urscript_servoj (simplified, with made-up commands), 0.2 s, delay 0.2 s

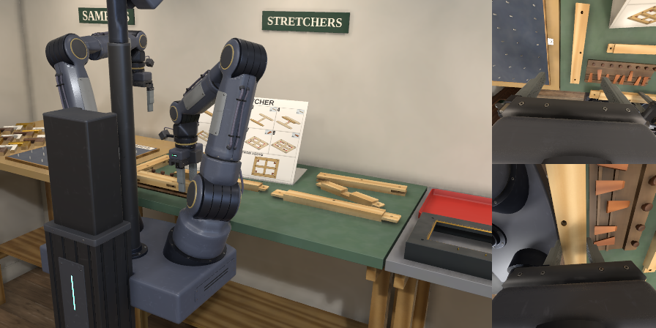R joints -48 18 9 123 -17 59 -21, 230 2 63, 0 -2 -100, 100 -1 0, 45. L joints -16 5 -20 79 -18 94 -6, 400 340 241, 0 0 -100, 0 -100 0, 110. Torso joints 453. Base. Camera -885 -812 560, 84 46 -30, 49 -87 2
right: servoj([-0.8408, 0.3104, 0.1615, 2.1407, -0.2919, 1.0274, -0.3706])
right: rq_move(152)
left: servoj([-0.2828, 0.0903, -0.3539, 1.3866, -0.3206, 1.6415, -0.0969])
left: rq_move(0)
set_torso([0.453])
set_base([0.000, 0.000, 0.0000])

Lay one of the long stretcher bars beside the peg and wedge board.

right: servoj([-0.9112, 0.4654, 0.1252, 2.1263, -0.3077, 0.8817, -0.3070])
right: rq_move(175)
left: servoj([-0.2820, 0.0904, -0.3544, 1.3891, -0.3195, 1.6393, -0.0973])
